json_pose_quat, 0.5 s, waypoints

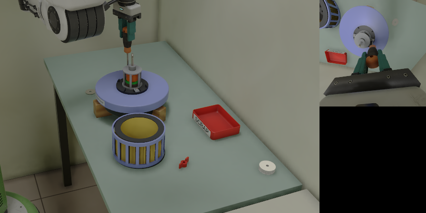R 291 526 285, 1 1 -100, -87 49 0, 30. Base. Camera 760 -981 998, -18 82 -54, 97 24 3
{"arm": {"position": [0.291, 0.526, 0.285], "rotation": [0.008, -0.505, 0.863, 0.003], "gripper": 0.030}, "base": [0.000, 0.000, 0.000]}

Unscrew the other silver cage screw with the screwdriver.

{"arm": {"position": [0.290, 0.528, 0.285], "rotation": [0.009, 0.047, 0.999, -0.001], "gripper": 0.021}}
